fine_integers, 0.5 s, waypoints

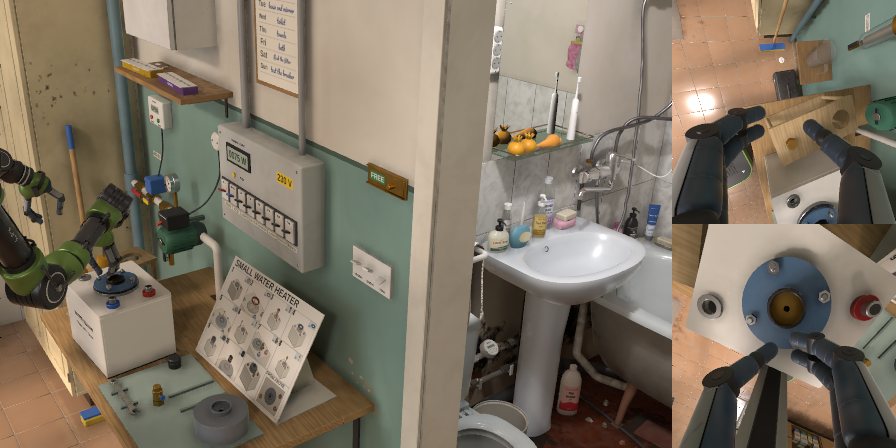R 513 83 268, 7 5 -100, 40 -91 -2, 13, tips 0 -15 145, 12 14 146, -12 14 146. L 550 440 322, 31 14 -94, 87 -44 22, 42, tips 0 30 146, 12 -28 146, -12 -29 147. Base. Camera -408 -1610 1207, 68 62 -40, 67 -74 1
51285,8340,26775,-30395,-6399,-1276,1255,0,-1531,14544,1152,1427,14629,-1152,1441,14637,55014,43951,32158,25692,16359,5348,4159,0,3003,14559,1151,-2846,14637,-1151,-2885,14658,0,0,0

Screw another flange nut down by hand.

51043,6782,24570,-28601,-13111,39,1271,0,-1523,14547,1151,1415,14634,-1151,1431,14641,55018,43958,32152,25698,16362,5351,4199,0,2988,14502,1152,-2869,14644,-1152,-2904,14665,7,4,-2
